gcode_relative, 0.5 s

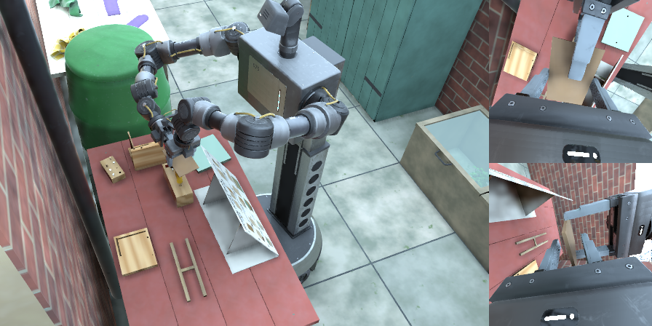R 497 -25 339, 0 97 -26, 0 26 97, 41. L 500 4 342, 0 -26 -97, -100 0 0, 79. Base. Camera 990 997 1576, -40 -52 -75, -81 58 4

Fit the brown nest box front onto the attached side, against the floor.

T1 G91 G1 X0.2 Y0.5 Z0.6 A0.5 B-0.1 C0.0 S1.1
T2 G91 G1 X0.0 Y0.0 Z0.0 A0.0 B0.0 C0.0 S68.7
